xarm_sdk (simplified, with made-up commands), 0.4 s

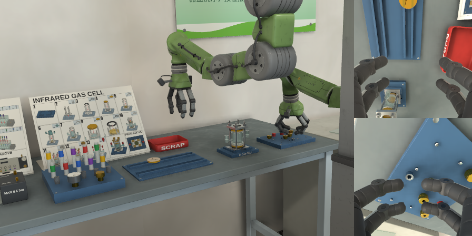R 445 -221 47, 16 -22 -96, 81 58 0, 22, tips 19 -19 131, 18 19 131, -18 19 131, -18 -19 131. L 561 231 180, 0 0 -100, 100 -1 0, 74, tips 19 45 146, 18 -45 147, -18 -45 146, -18 45 146. Base. Camera -702 881 467, 87 -44 -21, -46 -89 -5
right.set_servo_cartesian([445.4, -221.0, 47.0, -179.9, 15.8, 125.5])
right.set_gripper_position(147)
right.move_thumb(18.9, -19.1, 130.8)
right.move_index(18.4, 18.8, 131.2)
right.move_middle(-18.4, 19.1, 130.8)
right.move_ring(-18.4, -18.6, 130.8)
left.set_servo_cartesian([561.2, 231.4, 179.8, 179.7, 0.0, 89.7])
left.set_gripper_position(497)
left.move_thumb(18.9, 45.0, 146.3)
left.move_index(18.4, -44.8, 146.5)
left.move_middle(-18.4, -44.9, 146.5)
left.move_ring(-18.4, 45.1, 146.1)
base.move(0.0, 0.0, 0.0)

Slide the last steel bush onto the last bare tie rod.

right.set_servo_cartesian([444.5, -229.6, 38.2, -179.9, 16.0, 126.4])
right.set_gripper_position(149)
right.move_thumb(18.9, -19.9, 130.8)
right.move_index(18.4, 18.9, 131.2)
right.move_middle(-18.4, 19.2, 130.7)
right.move_ring(-18.4, -18.6, 130.7)
left.set_servo_cartesian([561.4, 231.6, 179.6, 179.7, -0.1, 89.7])
left.set_gripper_position(499)
left.move_thumb(18.9, 45.1, 146.3)
left.move_index(18.4, -45.2, 146.5)
left.move_middle(-18.4, -45.3, 146.5)
left.move_ring(-18.4, 45.7, 146.1)
base.move(-0.2, 0.0, 0.0)
